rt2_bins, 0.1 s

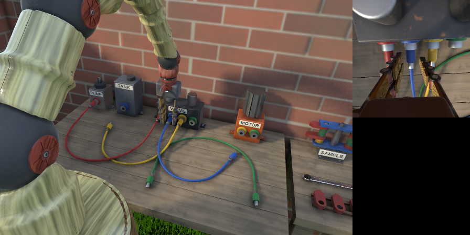R 733 -7 67, 6 -1 -100, 0 -100 1, 36. Base. Camera -181 -309 693, 81 24 -54, 31 -95 4

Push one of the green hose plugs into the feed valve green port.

0 127 128 133 128 128 128 185 128 128 128
